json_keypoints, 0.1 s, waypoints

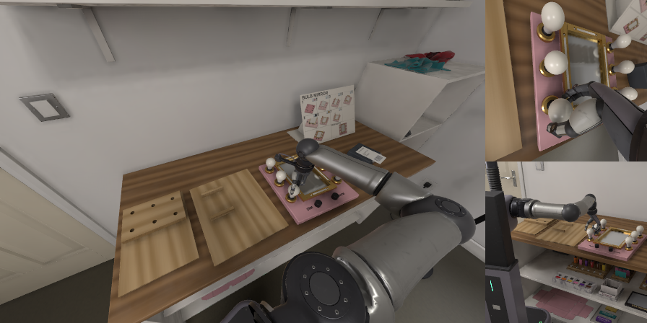R 285 -465 90, -22 43 -88, 27 -84 -48, 50, tips 13 8 104, 20 71 105, 5 71 105, -8 34 55. Base. Head -40 43. Camera 113 -56 607, 56 -47 -68, -64 -76 0
{"arm": {"points": [310.6, -517.0, 194.7, 275.2, -436.0, 106.3, 294.3, -494.5, 72.8], "thumb": [12.6, 8.1, 104.5], "index": [20.2, 70.6, 105.4], "middle": [5.3, 70.7, 105.5], "ring": [-8.2, 33.6, 55.5]}, "base": [0.0, 0.0, 0.000], "head": [-0.700, 0.749]}

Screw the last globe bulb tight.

{"arm": {"points": [341.2, -478.6, 195.1, 257.5, -452.0, 106.1, 314.4, -476.1, 73.0], "thumb": [11.8, 7.8, 104.4], "index": [20.2, 70.0, 105.4], "middle": [5.2, 70.9, 105.5], "ring": [-8.3, 33.6, 55.6]}, "base": [0.1, 0.5, 0.000], "head": [-0.696, 0.749]}
